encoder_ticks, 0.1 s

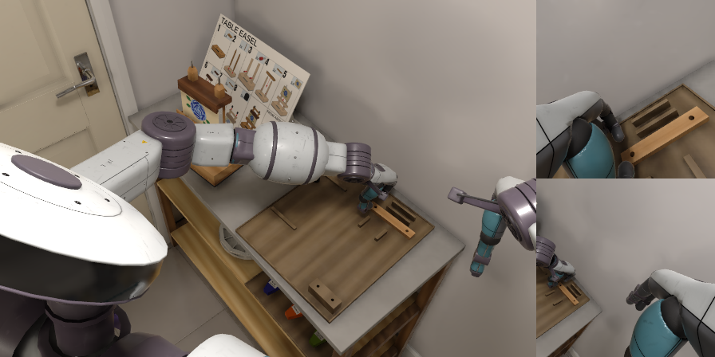R joints 9 110 12 127 81 -54 50, 576 -387 421, 0 0 -100, 100 0 0, 119, tips 21 -14 152, 30 130 154, 6 130 155. L joints 88 10 -94 64 49 -52 52, 851 -122 32, -5 2 -100, -96 28 5, 19, tips 24 -31 133, 25 -86 135, 8 -55 93. Torso joints 521. Base. Camera -27 -307 1129, 55 34 -76, 52 -86 0
2155,3305,2185,3492,2969,1432,2617,119,21,-14,152,30,130,154,6,130,155,3051,2166,980,2780,2603,1460,2645,19,24,-31,133,25,-86,135,8,-55,93,521,0,0,2048

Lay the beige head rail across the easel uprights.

2155,3305,2185,3492,2969,1432,2617,119,21,-14,152,30,130,154,6,130,155,3047,2166,980,2779,2599,1463,2647,19,24,-31,133,25,-86,134,8,-55,93,521,0,0,2048
